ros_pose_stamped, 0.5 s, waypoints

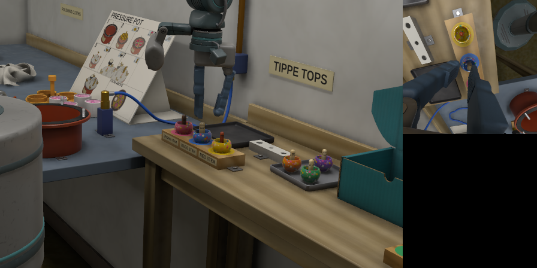R 554 -121 91, -1 0 -100, -65 76 0, 23. Camera -554 -955 442, 77 58 -28, 61 -79 5
pose: {position: {x: 0.5540, y: -0.1211, z: 0.0906}, orientation: {x: 0.350, y: -0.937, z: -0.001, w: 0.003}}
gripper: {position: 0.0228}

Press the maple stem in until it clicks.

pose: {position: {x: 0.5576, y: -0.1265, z: 0.0798}, orientation: {x: 0.350, y: -0.937, z: -0.003, w: 0.004}}
